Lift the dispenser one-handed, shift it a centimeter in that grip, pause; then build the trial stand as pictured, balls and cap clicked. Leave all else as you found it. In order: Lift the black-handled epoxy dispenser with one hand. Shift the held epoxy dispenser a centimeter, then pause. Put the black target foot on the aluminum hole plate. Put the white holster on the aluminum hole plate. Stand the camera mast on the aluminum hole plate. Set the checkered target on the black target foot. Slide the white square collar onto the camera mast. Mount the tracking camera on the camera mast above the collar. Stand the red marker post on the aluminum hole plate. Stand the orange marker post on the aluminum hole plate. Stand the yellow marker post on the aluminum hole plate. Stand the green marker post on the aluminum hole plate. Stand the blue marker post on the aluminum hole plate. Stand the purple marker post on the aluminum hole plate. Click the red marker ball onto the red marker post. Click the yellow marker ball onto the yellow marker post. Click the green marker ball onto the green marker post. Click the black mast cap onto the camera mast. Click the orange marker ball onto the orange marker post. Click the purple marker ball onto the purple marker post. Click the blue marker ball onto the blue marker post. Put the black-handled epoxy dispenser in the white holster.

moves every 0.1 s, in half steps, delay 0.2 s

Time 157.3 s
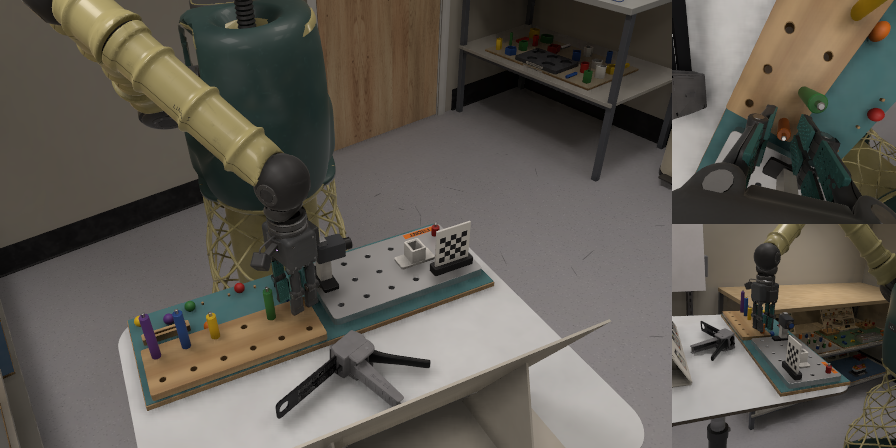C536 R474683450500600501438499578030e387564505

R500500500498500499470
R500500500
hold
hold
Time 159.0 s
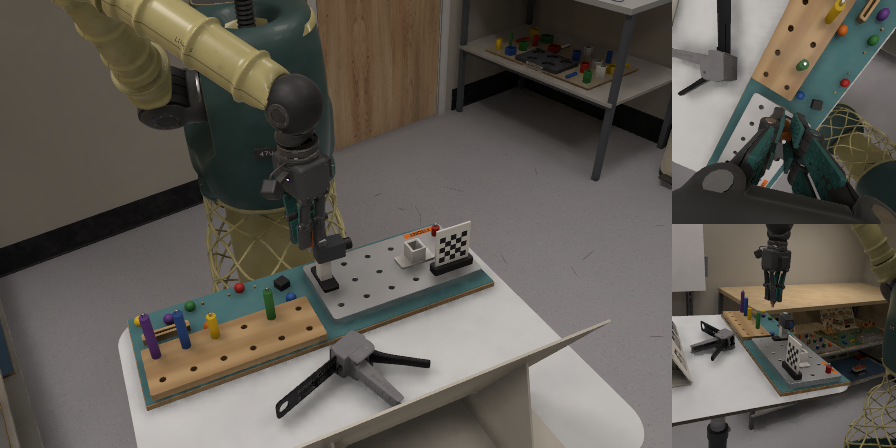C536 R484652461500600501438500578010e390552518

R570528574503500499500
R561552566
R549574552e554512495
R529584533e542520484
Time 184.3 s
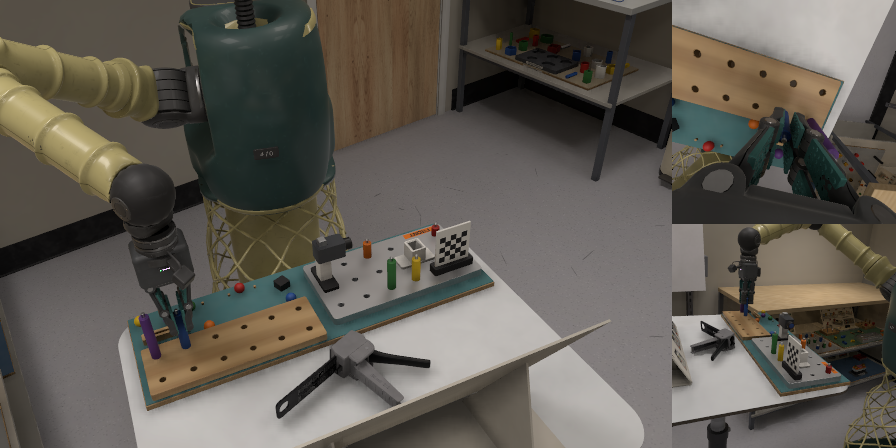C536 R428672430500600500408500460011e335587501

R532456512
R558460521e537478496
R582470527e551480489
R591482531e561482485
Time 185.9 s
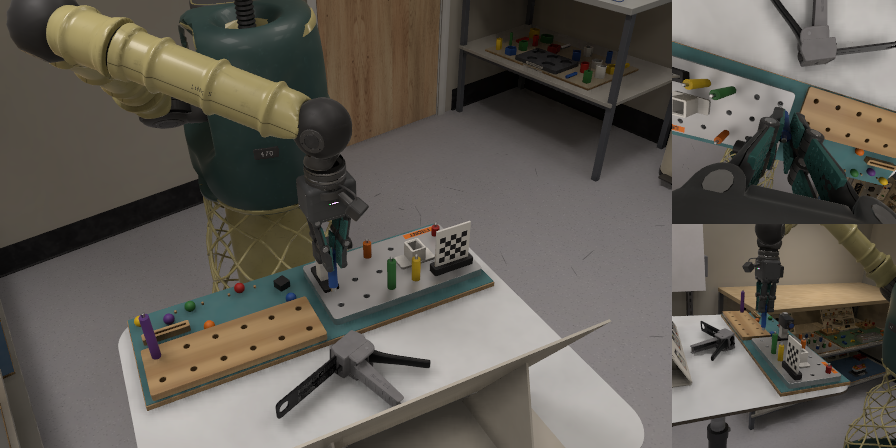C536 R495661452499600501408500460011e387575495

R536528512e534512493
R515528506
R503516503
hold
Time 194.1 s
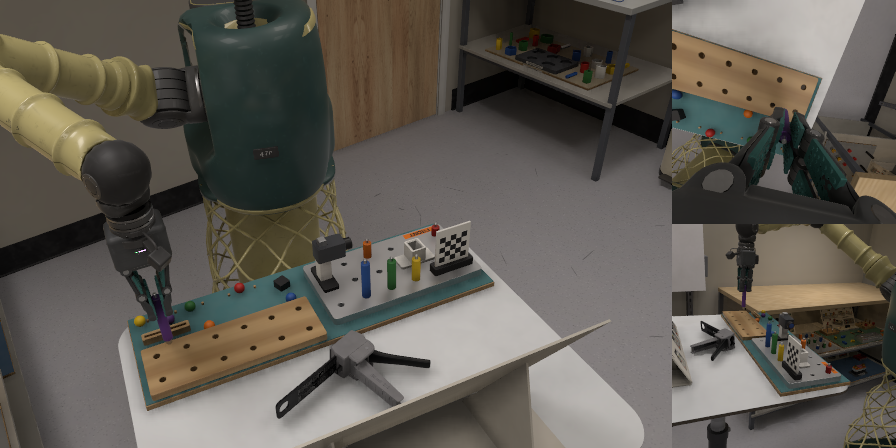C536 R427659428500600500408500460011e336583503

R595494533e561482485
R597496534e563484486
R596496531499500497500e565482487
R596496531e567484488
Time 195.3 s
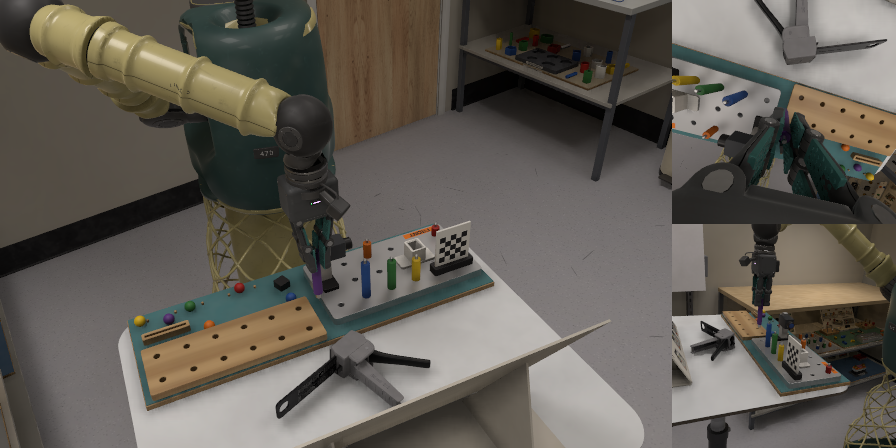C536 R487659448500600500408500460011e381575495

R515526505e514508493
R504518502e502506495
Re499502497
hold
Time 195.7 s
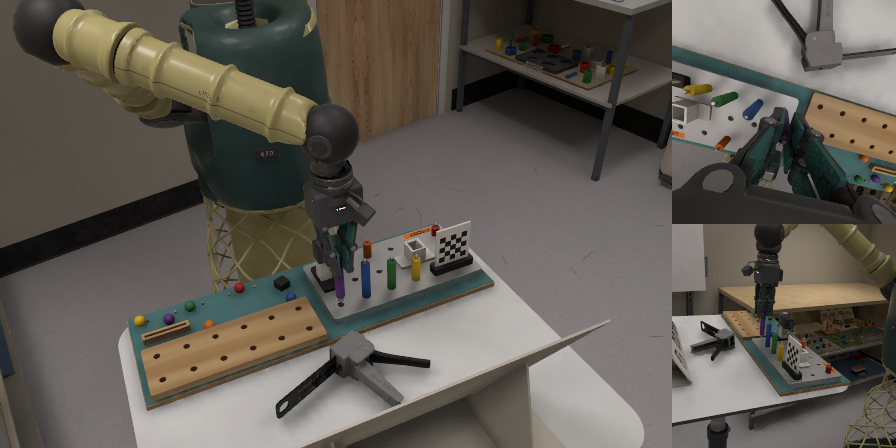C536 R492664450500600500408500460011e385577494

hold
R499504502
R497510503
R498512504
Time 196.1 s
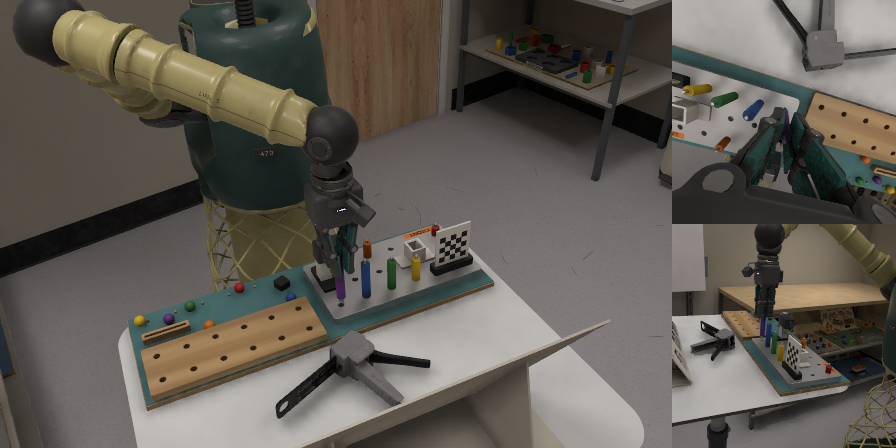C536 R492664450500600500408500460011e385577494

R499512502
R500516500
R500518500
R500512500
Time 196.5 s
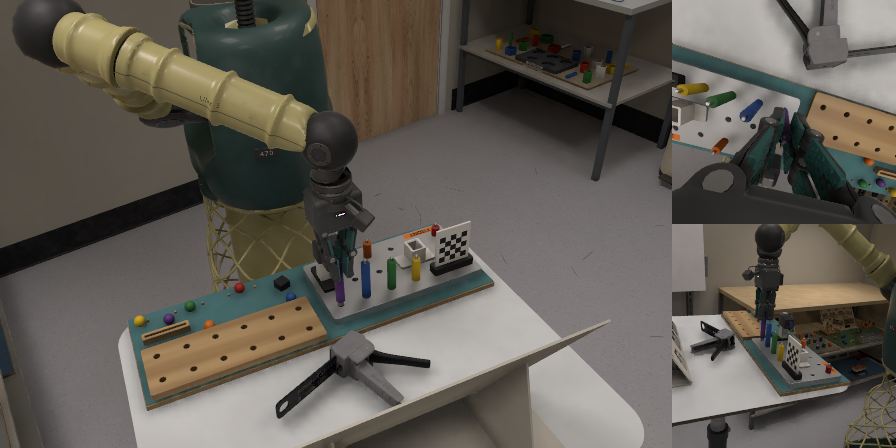C536 R492667450500600500408500460011e385577493

hold
hold
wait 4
R500500500500502500513
hold
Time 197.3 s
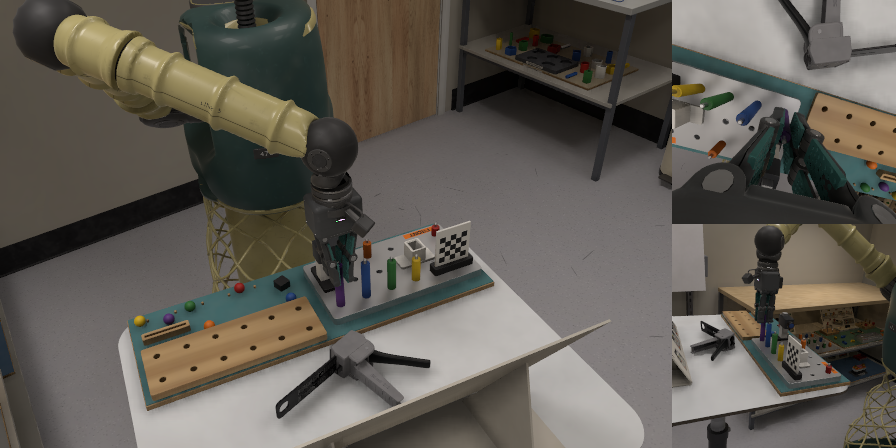C536 R492669450500600500408500460011e385578493

hold
hold
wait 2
R500482500e495498502
R499464502e492492508
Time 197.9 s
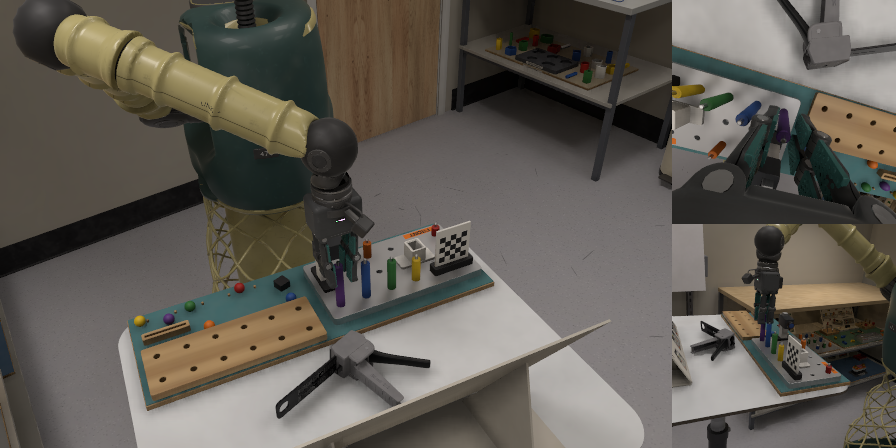C536 R492669450500600500408500461024e385577493

R497450501500496500500e491486511
R494448504500492500500e488486512
R482462507500482500500e475492507
R469478511499472502510e462500503
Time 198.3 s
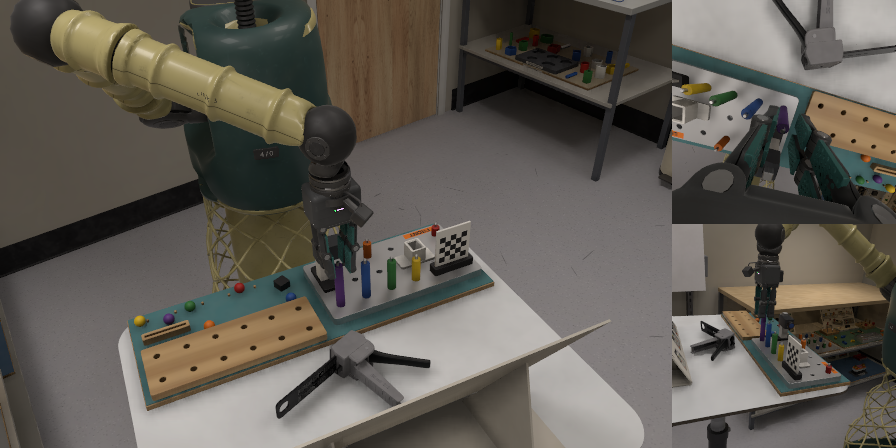C536 R492661450501600500409500459024e383575495

R462492512500466500500
R461502514500462500500
R461510514502462501500
R463512514502464501500
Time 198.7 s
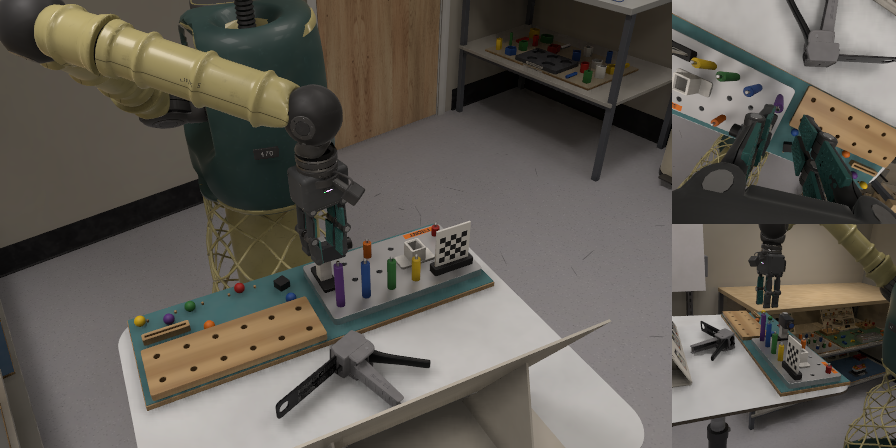C536 R485657452501600499420500441034e374576495

R463514514500464500500e455520493
R463516514499464502500e455522493
R461520514499464502500
R461520514502464501500
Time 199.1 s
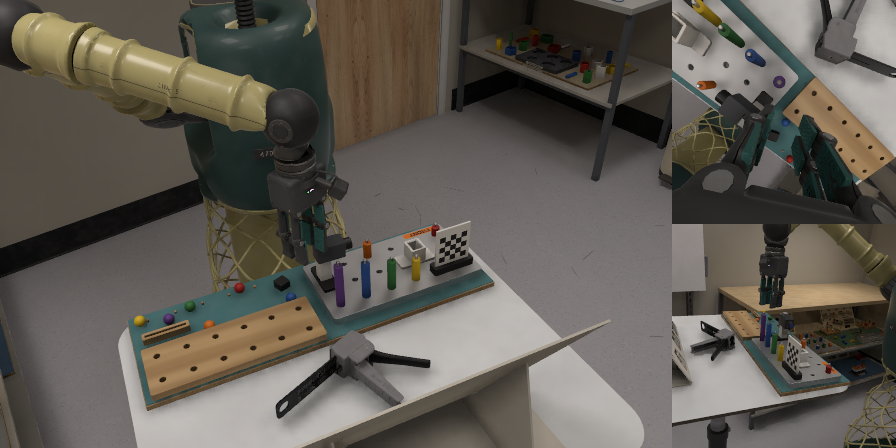C536 R477659456501600500439500421034e364580494

R461518514502462501500
R461518514500462500500e456524496
R463520514500464500500e456526496
R463520514500464500500e460524498
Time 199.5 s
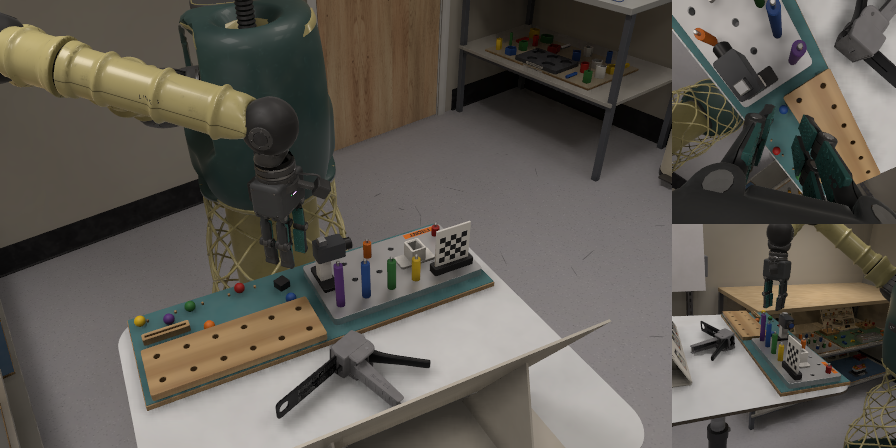C536 R468664458500600500463500407034e355584494

R462520512502464501500e461522500
R461520514501464503500e460524502
R461522514499464502500
R462524512500464500500
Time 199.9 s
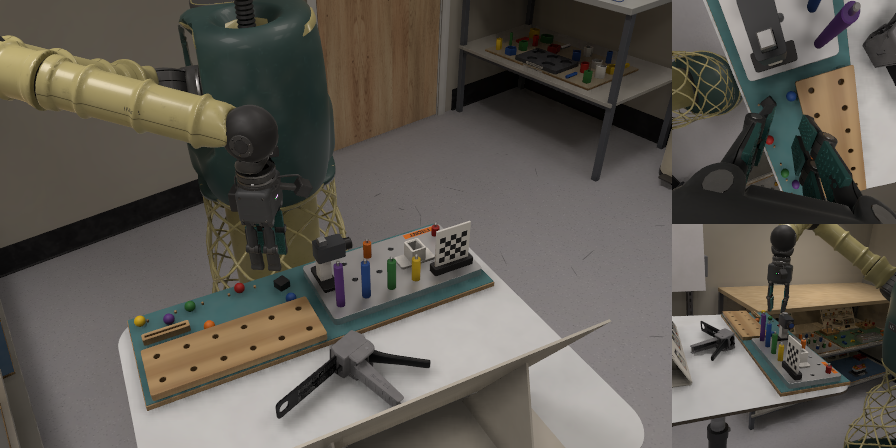C536 R460668461500600500490500401034e346589494

R463524514502464501500
R463526514500464500500
R463532514500464500500e461532500
R464536513500466500500e463534499
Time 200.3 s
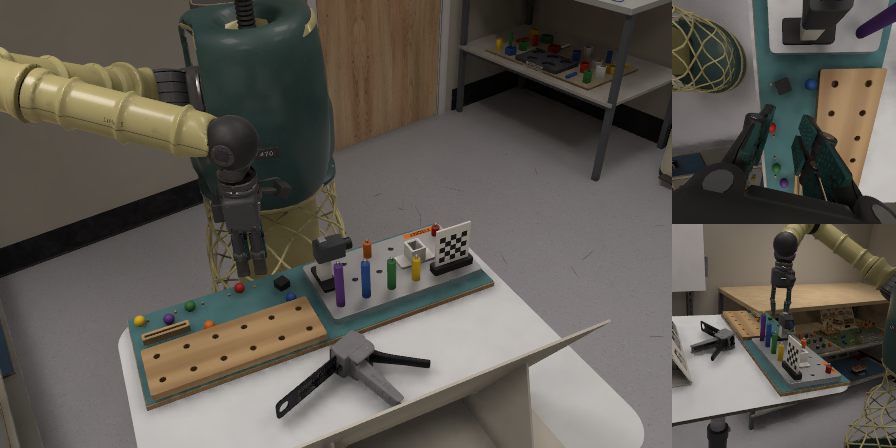C536 R452674464500600500517500401034e337594495

R474536508500476500500e475528498
R487530505500486500500
R495516502502494501500
R499506502
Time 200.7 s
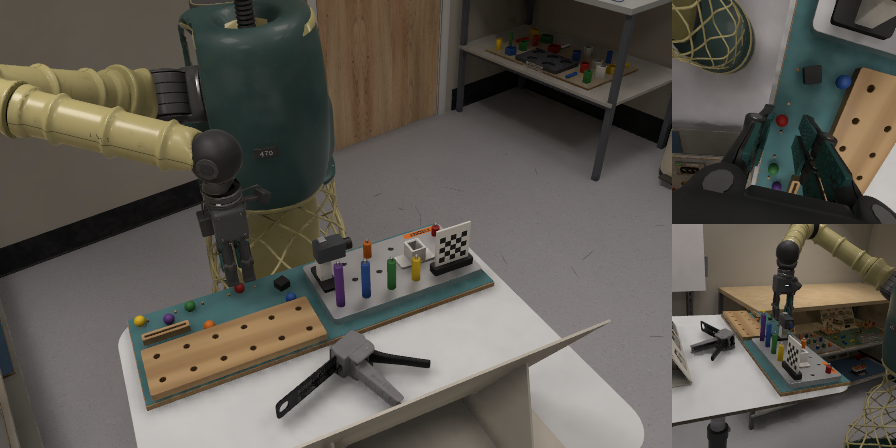C536 R445681466500600500538500407034e331600495

R499500502499500502500
hold
R502498501
hold
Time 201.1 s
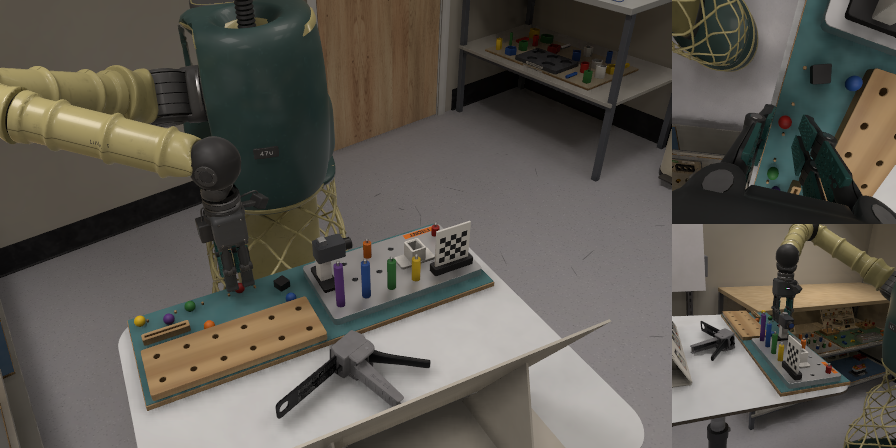C536 R445682467499600500539500408034e331600495

hold
R501516498501498498500
R502530496503498499500
R502532496
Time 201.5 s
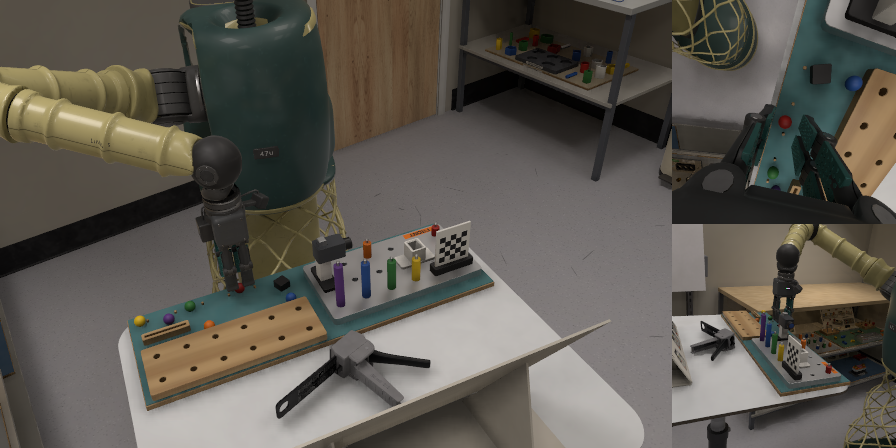C536 R445682467499600500539500408034e331601494

R503522499
R501510503
hold
hold
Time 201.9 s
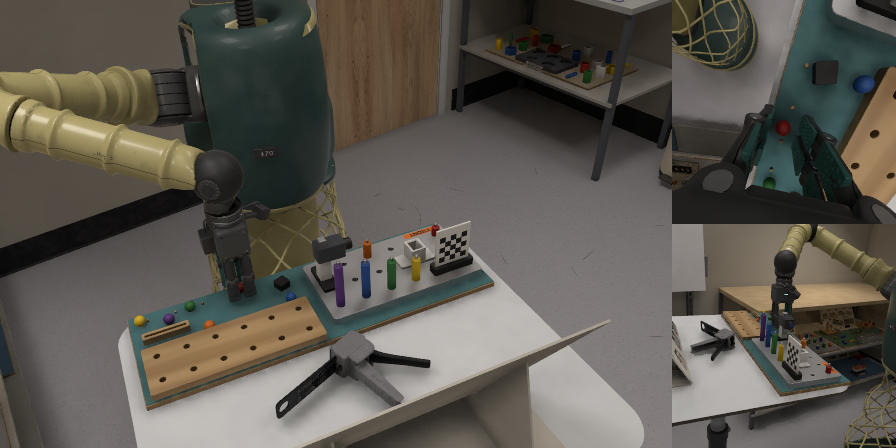C536 R445689466500600501540501408034e332602493

R502500501500500500474
hold
hold
hold
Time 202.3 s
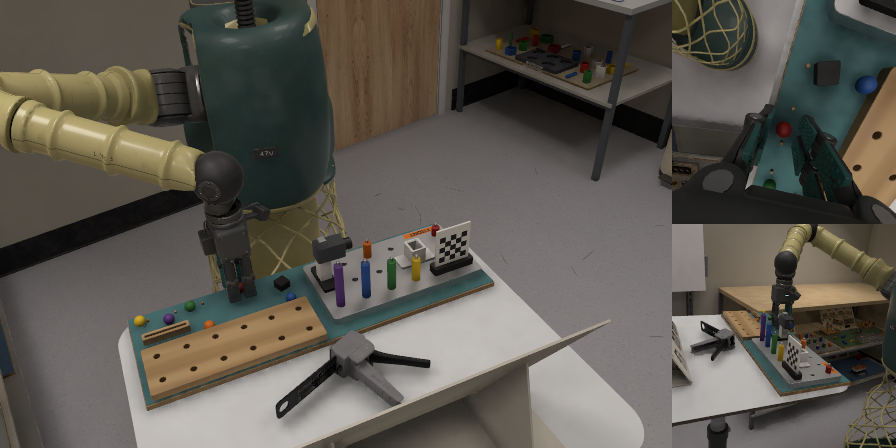C536 R445689466500600501540501408022e332602493

R500500500
hold
hold
R500476500e496498505
R503448499e495486511
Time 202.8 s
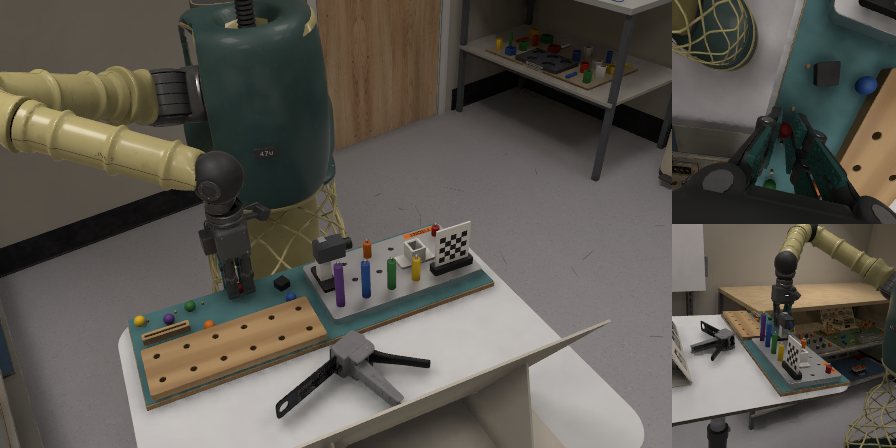C536 R445689466500600501540501408015e332602493

R512422503e503472512
R525408507e517458512
R550414515e540454504
R574432526e563456495
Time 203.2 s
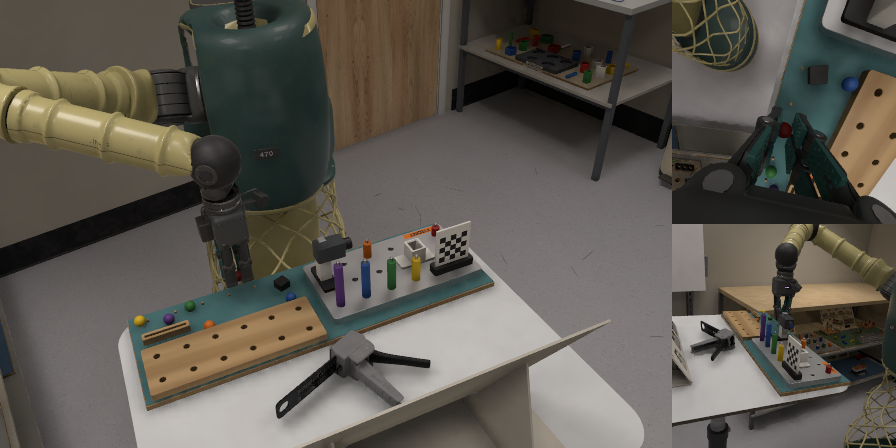C536 R446676466500600501540501408015e333597496

R592454529e580462487
R601470533e589468482
R603484534e591474481
R604488537e594478484
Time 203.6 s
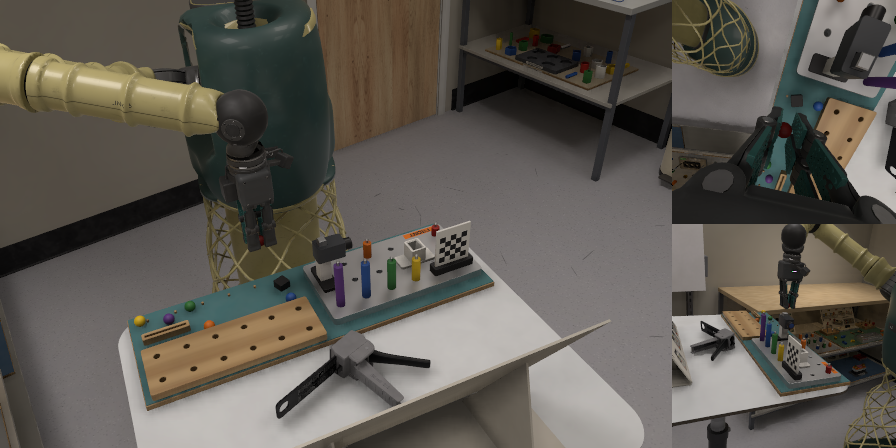C536 R463663472499600501540501408015e349588493

R605490535e594480489
R604490537e595482492
R604490537e596484494
R605490535e597486499
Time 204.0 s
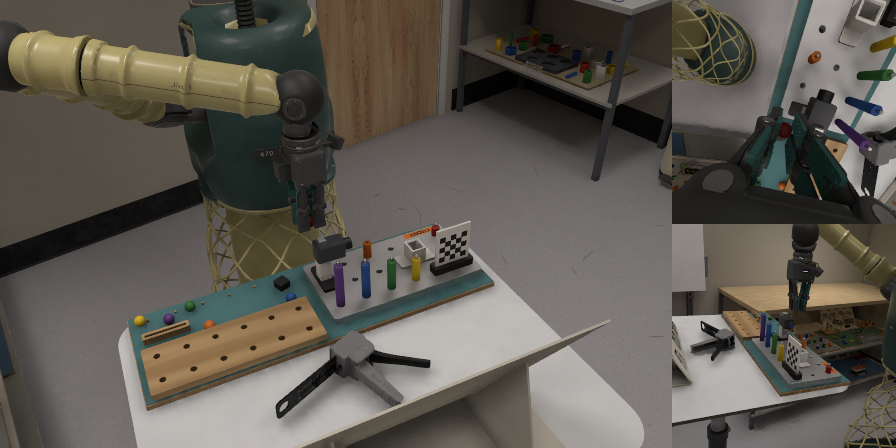C536 R485660479499600501540501408015e371584490

R603490534e598490501
R603490534e596492505
R604490537499500497500e597494508
R602494536e597498512
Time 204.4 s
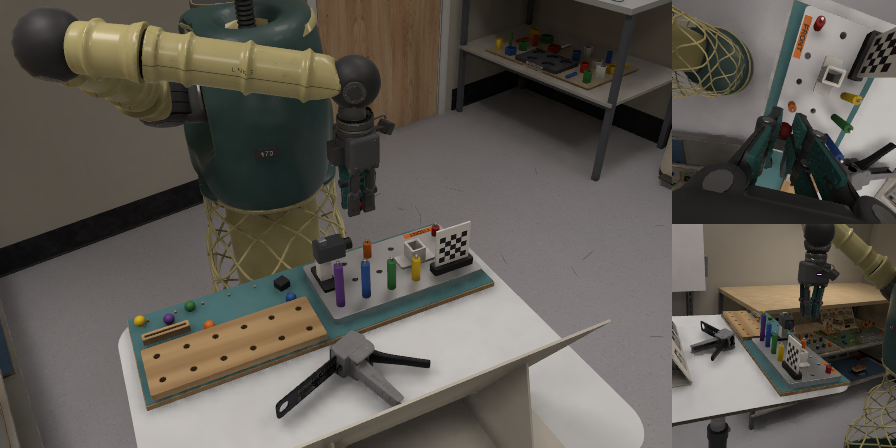C536 R507658486499600501540501408015e393581491

R600506535e597504512
R597522534e596512511
R578546527e579520504
R555564520e558528497
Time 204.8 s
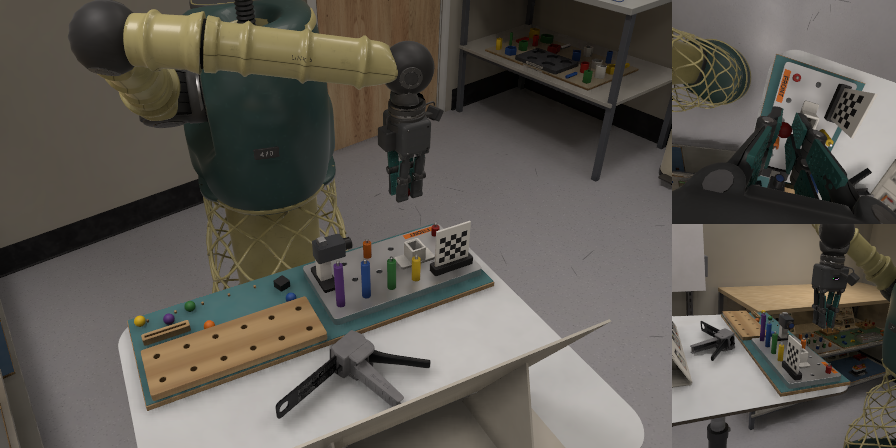C536 R530658494499600501540501408015e414582493

R528564510e534528493
R509552504e515522491
R500536500e504514491
R498524499e502510495
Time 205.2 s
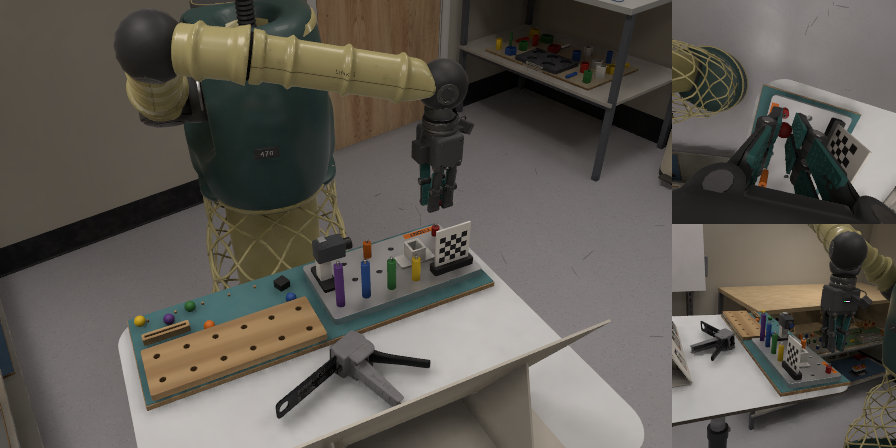C536 R540670498500600501540501408015e423587492

R498512499e501504498
Re500502500
R500498500
hold
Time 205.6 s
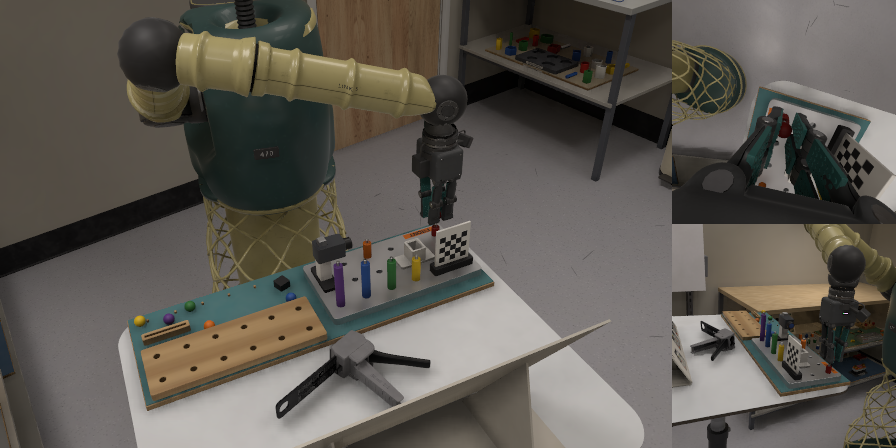C536 R540675498500600501540501408015e424588492

R500500500
R500504500499500502500
R501508498499502502500
R501510498499502502500
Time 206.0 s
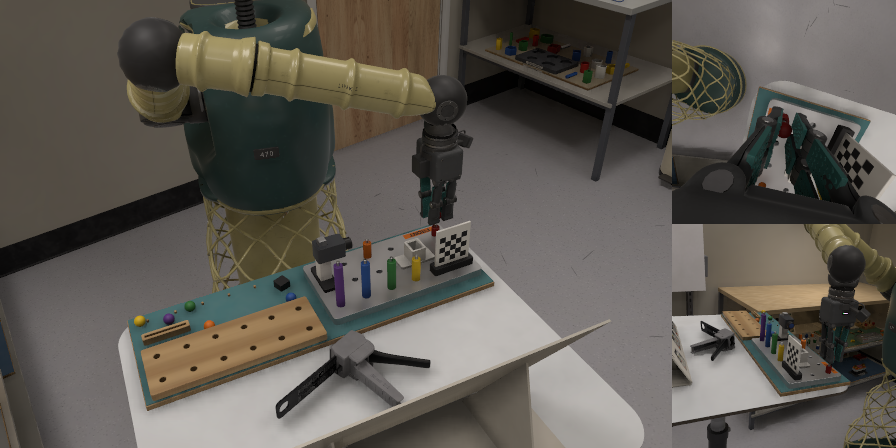C536 R540675498500600500540501408015e424589492

R501512498
R500512500
R500512500
R499514502
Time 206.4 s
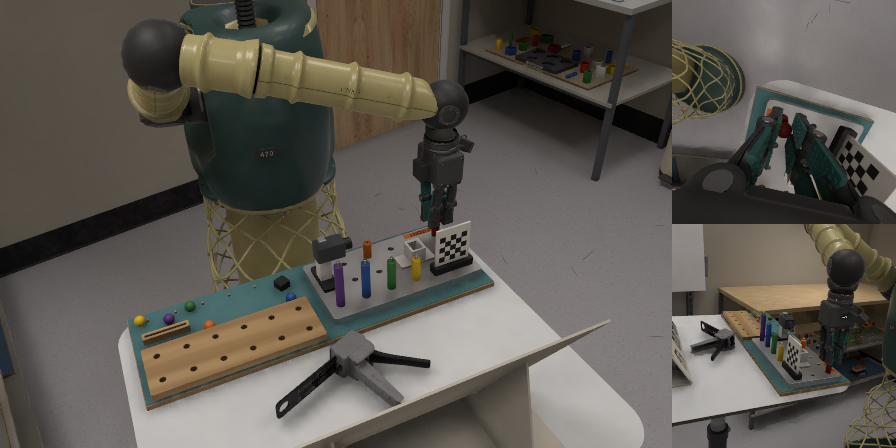C536 R540677497499600500539501408015e425589492

R500520500
R500524500e503514493
R500518500
R500518500
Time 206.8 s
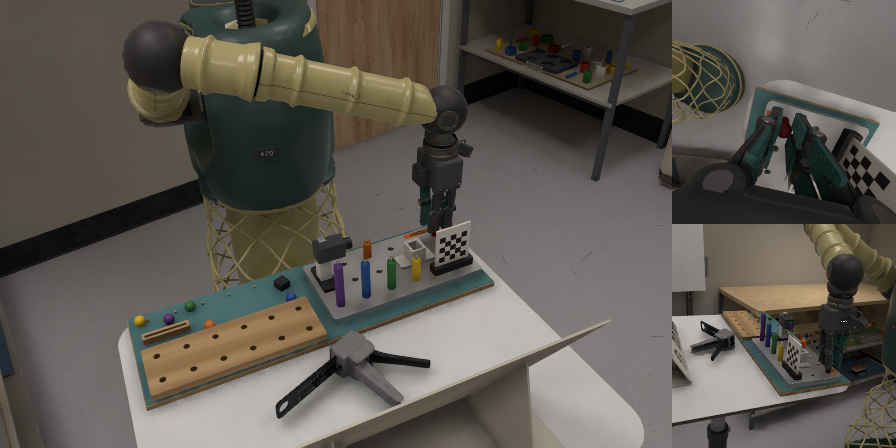C536 R540680497499600500539501408015e425590491

hold
hold
R501510498
R501504498500500500512
R501502498
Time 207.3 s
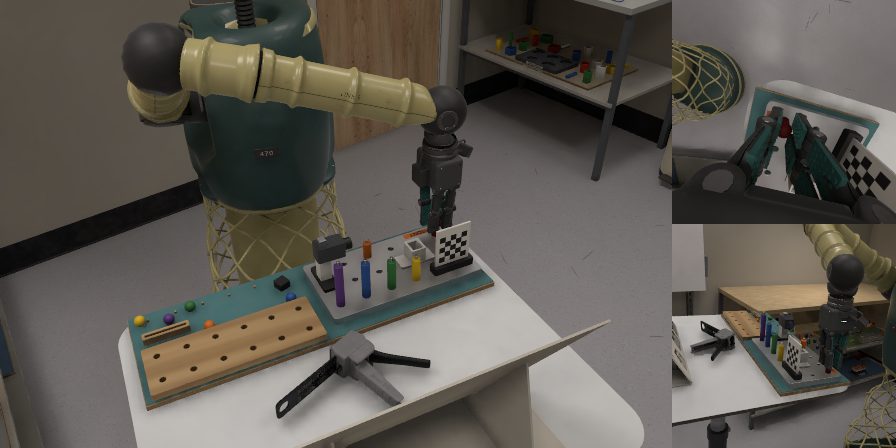C536 R540680497499600500539500408015e425590491

hold
hold
hold
hold
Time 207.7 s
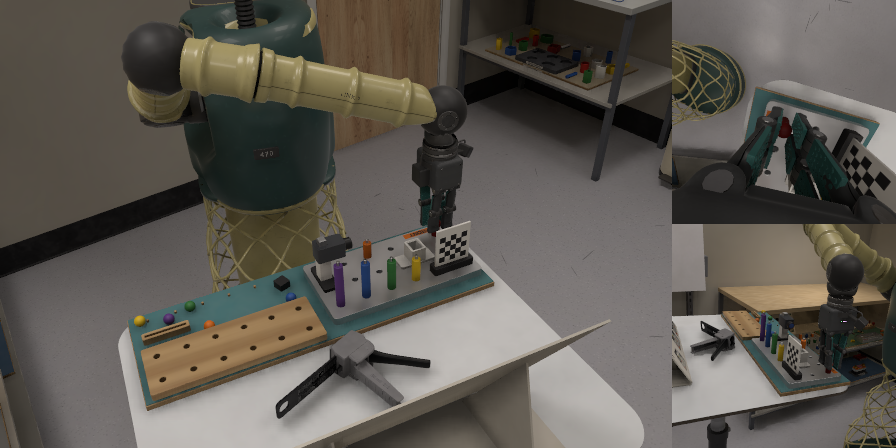C536 R540680497499600500539500408027e425590491

hold
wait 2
R500482500
R500460500
R490436498e482478507
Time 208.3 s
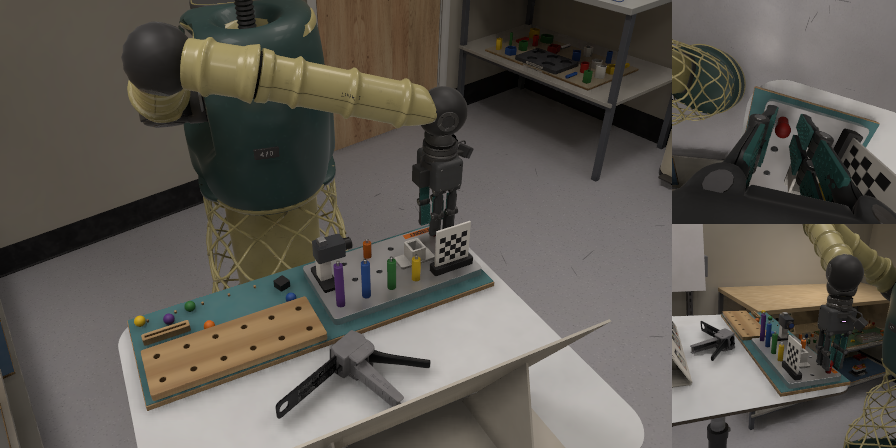C536 R540680497499600500539500408027e425590491

R477424492499500502506e467474505
R452428481
R429442473
R412462466e408484490
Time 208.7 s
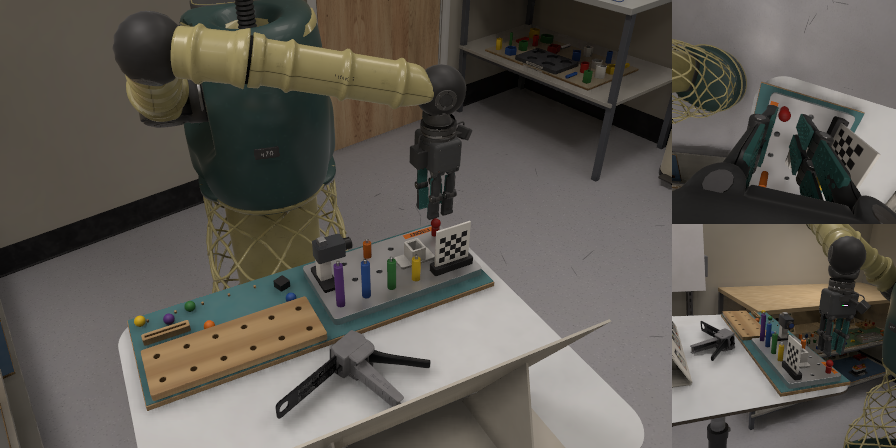C536 R537666496499600500539500408033e418584493

R404480465502500501500e403496486
R403494462e403500488
R402500464e404502491
R400502463e402504494
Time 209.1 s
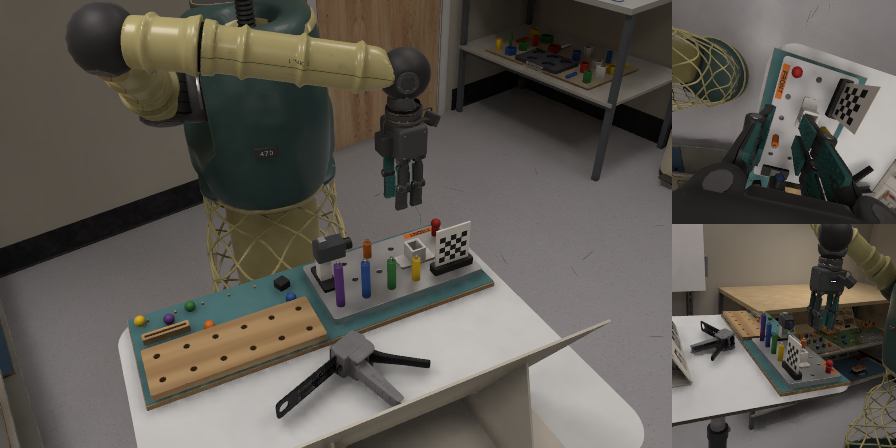C536 R518659489499600500539500408034e397581491

R400500463e405506498
R400500463e403510501
R402500464e404512504
R402502464e407514507
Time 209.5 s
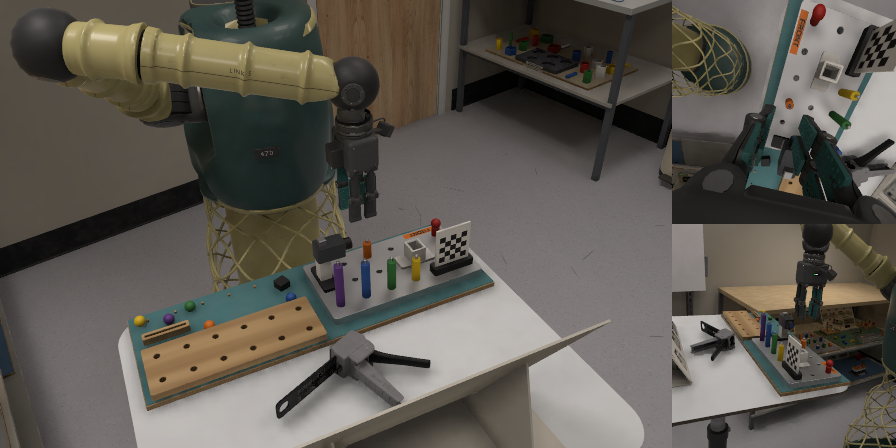C536 R496659481499600500539500408033e376583490

R401500461e407512512
R402502464e409516513
R402500464e410520515
R402502464e413522519
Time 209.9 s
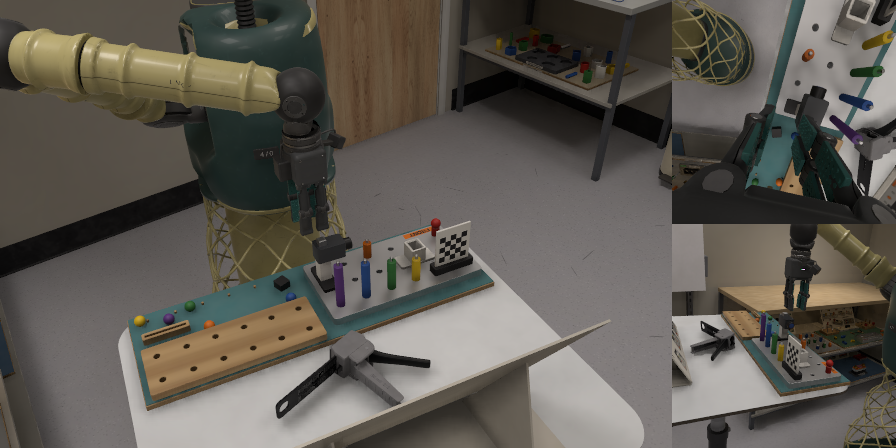C536 R475659473499600500539500408034e355586493

R403500462e413520523
R402500464e417522525
R402500464e419524526
R402500464e422526529
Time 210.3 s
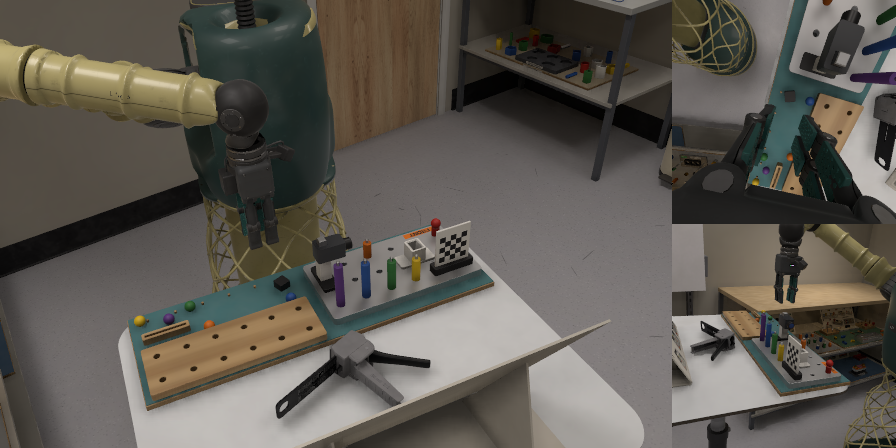C536 R453659465500600500539500408034e336591497

R402500464e425526531
R402502464e430528530
R403502462e431528533
R403510462e436532531
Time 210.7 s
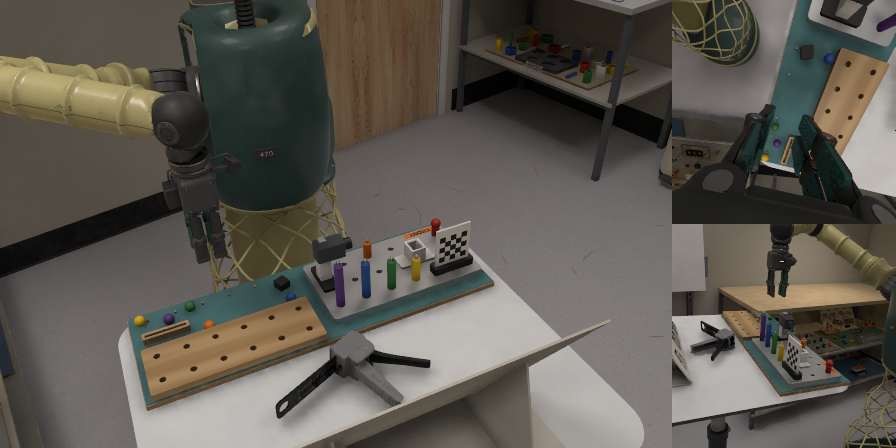C536 R432660458500600500539501408034e320597504

R406522465e440536528
R417546470
R434564476
R459574484
